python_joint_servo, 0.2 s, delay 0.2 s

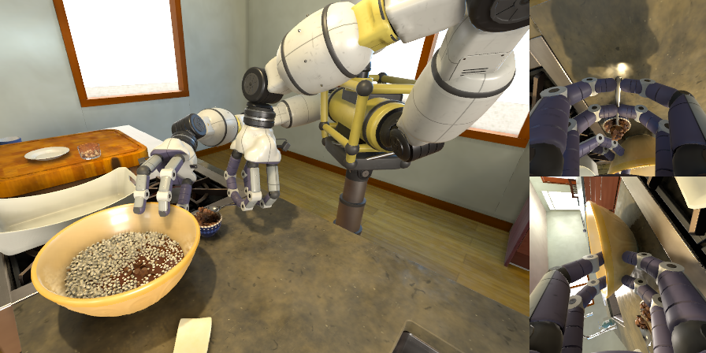R joints 79 -16 -70 51 -84 38 -29, 784 525 101, 14 92 -38, -8 -37 -93, 26, tips 29 -30 234, 29 22 234, -29 20 234, -29 -25 234. L joints -22 138 25 125 -65 63 165, 555 428 56, 13 10 -99, -41 91 4, 5, tips 29 16 210, 29 -14 211, -29 -12 210, -29 13 210. Torso joints 536. Camera 591 1095 466, -11 -90 -43, -99 11 3
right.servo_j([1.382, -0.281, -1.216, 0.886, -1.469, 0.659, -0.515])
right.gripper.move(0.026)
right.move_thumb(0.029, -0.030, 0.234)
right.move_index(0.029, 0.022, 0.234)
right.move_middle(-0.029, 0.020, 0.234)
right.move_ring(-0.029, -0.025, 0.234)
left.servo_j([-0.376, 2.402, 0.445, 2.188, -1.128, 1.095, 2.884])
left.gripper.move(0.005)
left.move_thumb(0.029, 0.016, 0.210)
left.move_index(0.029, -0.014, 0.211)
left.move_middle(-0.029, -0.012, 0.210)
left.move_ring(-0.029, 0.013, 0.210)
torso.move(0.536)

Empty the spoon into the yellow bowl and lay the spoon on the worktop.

right.servo_j([1.372, -0.276, -1.212, 0.895, -1.469, 0.645, -0.523])
right.gripper.move(0.011)
right.move_thumb(0.029, -0.026, 0.233)
right.move_index(0.029, 0.017, 0.233)
right.move_middle(-0.029, 0.016, 0.233)
right.move_ring(-0.029, -0.018, 0.231)
left.servo_j([-0.321, 2.354, 0.411, 2.240, -1.215, 1.044, 2.895])
left.gripper.move(0.000)
left.move_thumb(0.029, 0.004, 0.201)
left.move_index(0.029, 0.002, 0.201)
left.move_middle(-0.029, 0.004, 0.200)
left.move_ring(-0.029, -0.002, 0.202)
